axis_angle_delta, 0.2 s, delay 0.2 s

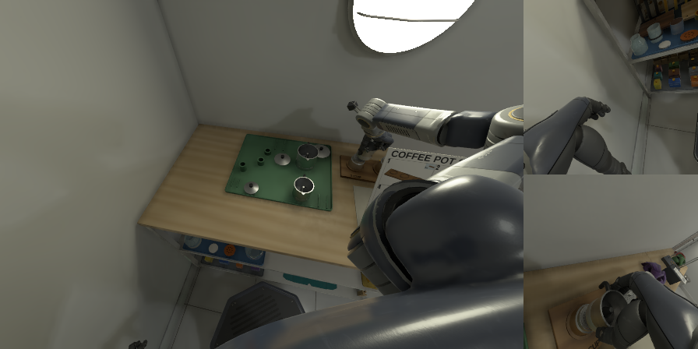R 408 -638 919, 0 0 -100, -2 -100 0, 47, tips 15 13 124, 24 75 125, 5 74 125, -10 43 56, -22 42 51. L 140 363 602, 0 0 -100, -100 -10 0, 96, tips 15 12 123, 21 -106 124, 4 -106 125, -13 -107 122, -28 -104 102. Base. Camera 98 -32 1458, 55 -25 -80, -41 -91 0

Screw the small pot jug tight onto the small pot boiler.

right position: 0.8 0.5 -2.0; rotation: -0.23 0.88 -0.41 0.1; gripper: 3.2; thumb: 0.4 4.5 -1.5; index: -0.2 -2.4 -0.7; middle: 0.0 -2.2 -0.8; ring: 0.0 0.0 0.0; little: 0.0 0.0 0.0
left position: 0.0 0.0 0.0
base: 0.0 0.0 0.0
